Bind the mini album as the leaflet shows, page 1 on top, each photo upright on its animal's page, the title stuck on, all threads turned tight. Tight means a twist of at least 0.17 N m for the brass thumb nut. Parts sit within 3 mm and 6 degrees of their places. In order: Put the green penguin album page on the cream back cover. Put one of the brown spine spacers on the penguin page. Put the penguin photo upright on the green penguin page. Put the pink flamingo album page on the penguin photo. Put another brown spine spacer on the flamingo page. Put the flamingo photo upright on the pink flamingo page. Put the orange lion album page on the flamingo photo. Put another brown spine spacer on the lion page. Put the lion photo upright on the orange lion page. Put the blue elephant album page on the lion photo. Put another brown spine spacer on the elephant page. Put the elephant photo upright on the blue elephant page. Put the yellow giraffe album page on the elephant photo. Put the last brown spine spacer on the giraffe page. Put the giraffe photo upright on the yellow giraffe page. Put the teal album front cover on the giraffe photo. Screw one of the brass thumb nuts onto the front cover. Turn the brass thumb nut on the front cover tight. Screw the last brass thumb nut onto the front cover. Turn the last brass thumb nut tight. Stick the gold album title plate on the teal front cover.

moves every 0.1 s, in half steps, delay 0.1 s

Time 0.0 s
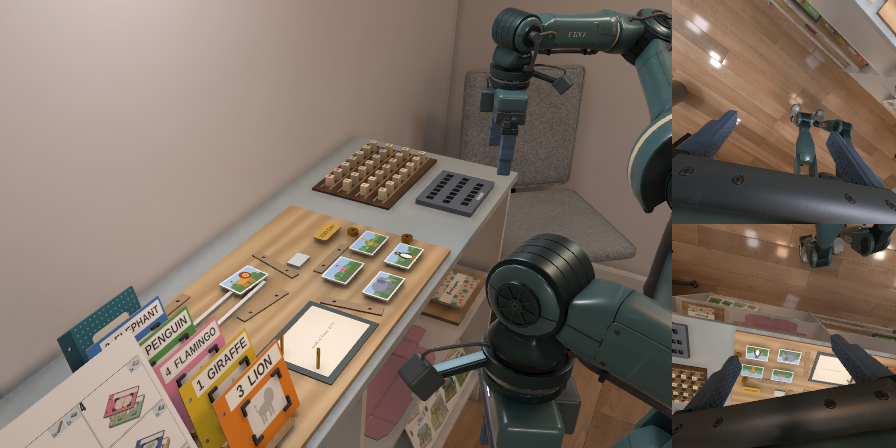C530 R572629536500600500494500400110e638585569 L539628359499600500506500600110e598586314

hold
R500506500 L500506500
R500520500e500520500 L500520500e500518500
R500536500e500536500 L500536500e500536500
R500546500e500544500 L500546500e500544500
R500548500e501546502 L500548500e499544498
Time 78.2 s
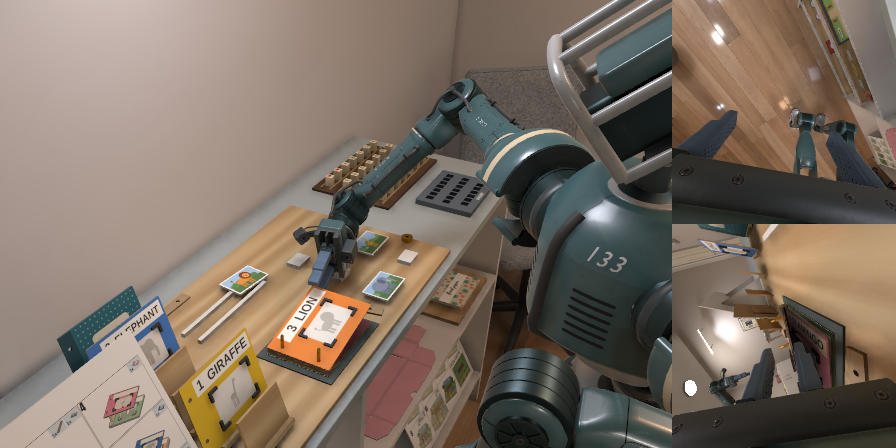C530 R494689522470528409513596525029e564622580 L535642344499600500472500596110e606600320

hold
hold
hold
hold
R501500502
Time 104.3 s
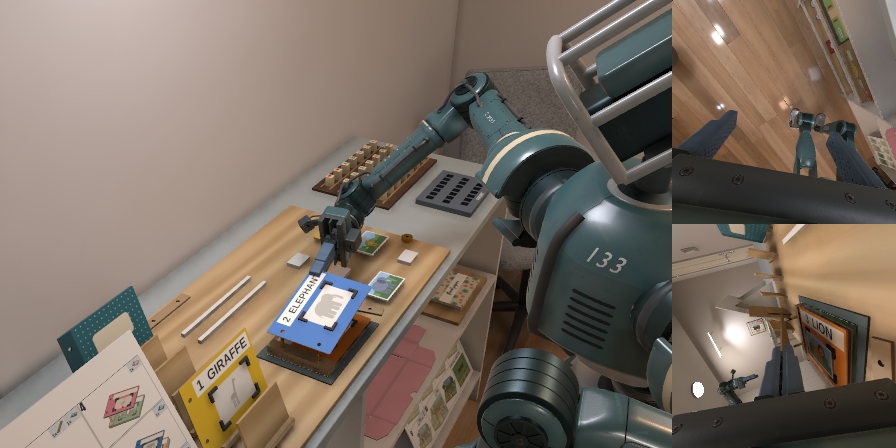C530 R494682523464524410511597521001e570620581 L535642344499600500472500596110e606600320

hold
hold
R498502501
R498506501498500501500
R499508502
R501510502
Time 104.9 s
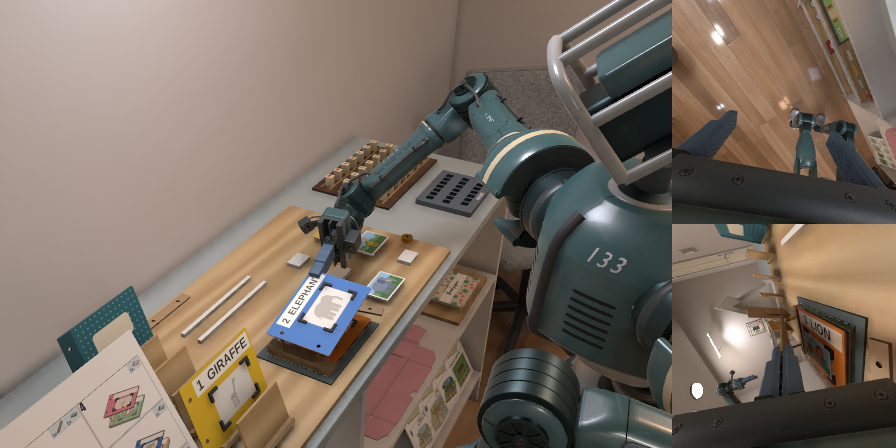C530 R493683522464524410511597521001e569620581 L535642344499600500472500596110e606600320

R500510500
R500510500
R500510500
R500512500
R500512500
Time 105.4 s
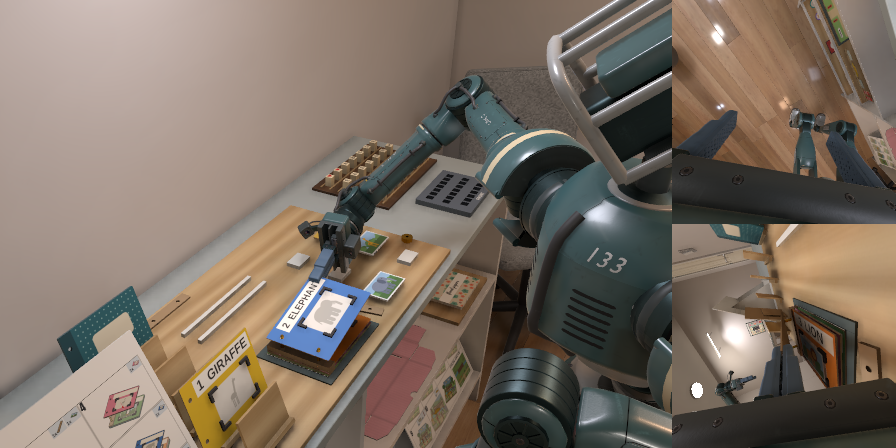C530 R493686523464524410511597521001e567621581 L535642344499600500472500596110e606600320

R500510500
R500508500502500499500
R499508498504500499500
hold
hold
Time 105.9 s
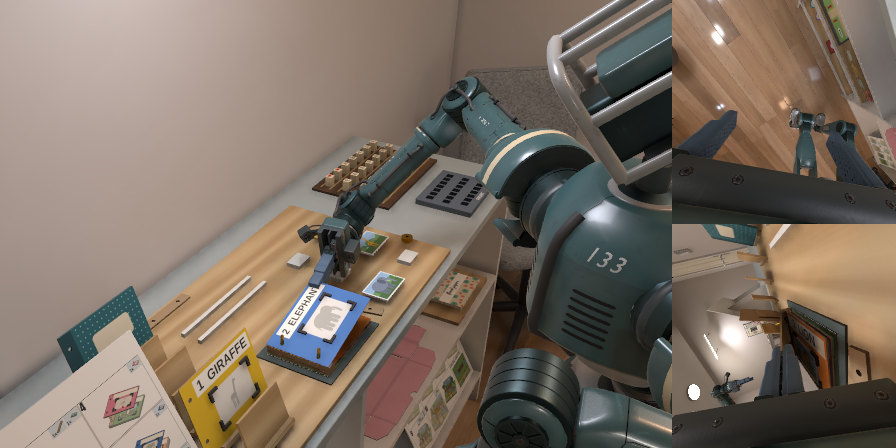C530 R493688523464526410512597523001e566621581 L535642344499600500472500596110e606600320

R500500500
hold
R500500500500500500540
R500500500500500500540
R500500500500500500540
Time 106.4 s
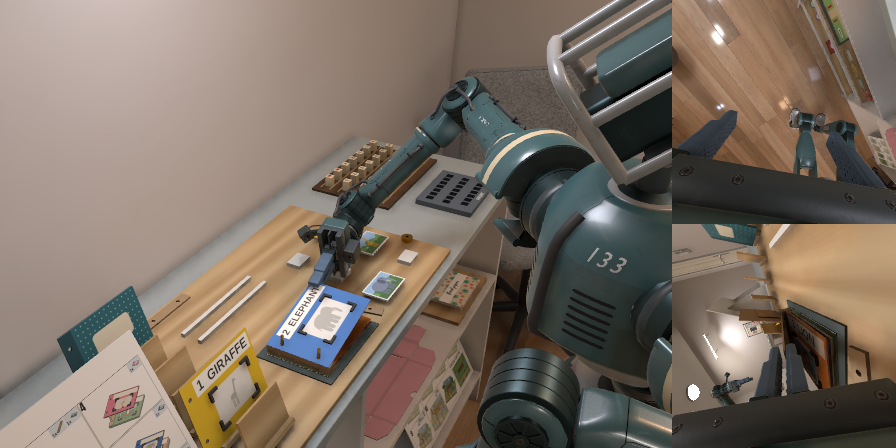C530 R493688523464526410512597523011e566621581 L535642344499600500472500596110e606600320

R500500500500500500540
R500500500500500500537
hold
hold
hold
